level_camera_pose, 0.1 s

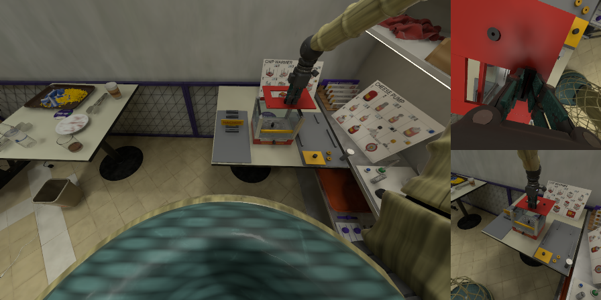R 337 476 660, 0 100 -1, -3 -1 -100, 19. Base. Camera 766, 0 81 58, 100 0 0
R584619415500600499497499400019 B500500500

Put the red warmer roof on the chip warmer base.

R577619417500600500497500400000
